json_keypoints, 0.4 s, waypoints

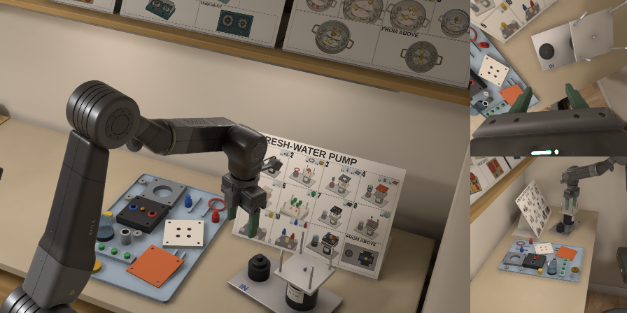R 467 -312 222, 2 0 -100, -62 -79 -1, 68. Base. Camera -711 -540 1219, 81 17 -56, 23 -97 4
{"arm": {"points": [464.9, -313.0, 341.8, 494.0, -277.7, 222.4, 439.8, -347.1, 221.2]}, "base": [0.0, 0.0, 0.000]}

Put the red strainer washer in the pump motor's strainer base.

{"arm": {"points": [598.8, -256.9, 293.4, 638.7, -232.6, 174.4, 566.3, -282.6, 172.5]}}
